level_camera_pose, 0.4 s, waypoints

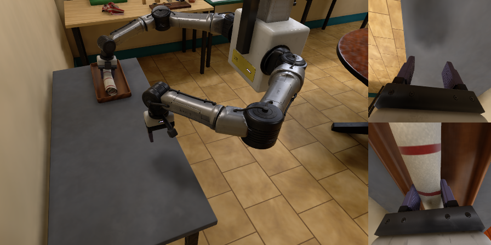R -414 696 1141, -16 98 -6, 92 17 35, 44. L -82 625 618, 0 100 0, -94 0 -33, 62. Camera 738, 1 68 74, 100 -1 0
R397674535484598494592517535044 L480656405500600500406500467062

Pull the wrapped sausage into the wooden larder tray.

R400676537484598493592517535035 L479656405
